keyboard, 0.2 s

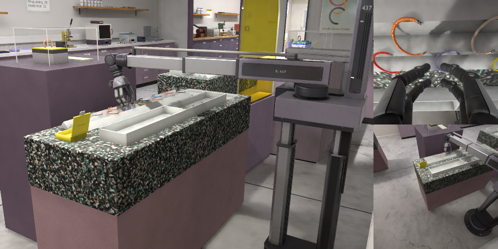R -318 445 1921, 31 93 -18, 51 0 86, 19, tips 18 -18 147, 18 17 147, -18 17 147, -18 -17 147. Camera 1362, 0 28 96, 100 -1 0

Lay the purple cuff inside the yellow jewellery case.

> f12 l1 x1
